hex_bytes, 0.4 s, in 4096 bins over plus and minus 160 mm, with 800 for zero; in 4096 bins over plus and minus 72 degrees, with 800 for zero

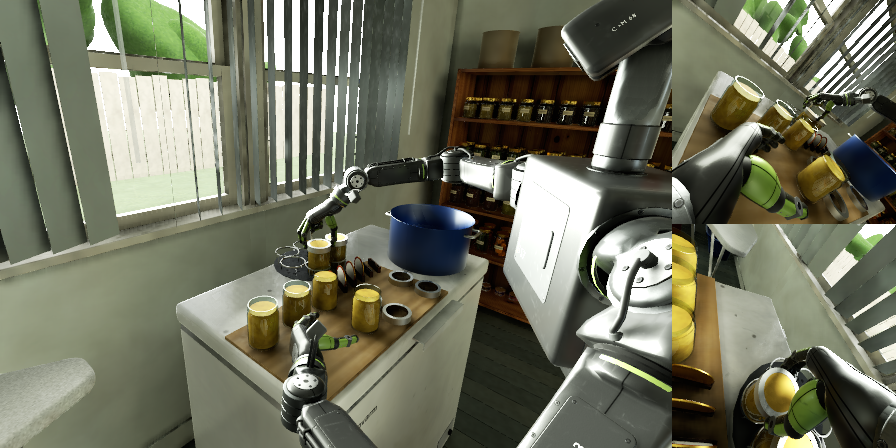R -35 421 994, 0 100 0, -99 0 -12, 65, tips 15 6 124, 24 87 126, 6 85 125, -10 43 56, -22 42 51. L 11 457 628, 62 20 76, 78 0 -63, 90, tips 15 6 124, 21 -99 126, 4 -100 125, -12 -100 122, -28 -100 105. Base. Camera 527, 1 34 94, 100 -4 0

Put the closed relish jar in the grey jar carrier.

80880483980080080031C80070680680A8B18007FE8B98088017FE8158008008008008008008008008000E1800800800800800800800800800800800800800800800800800800
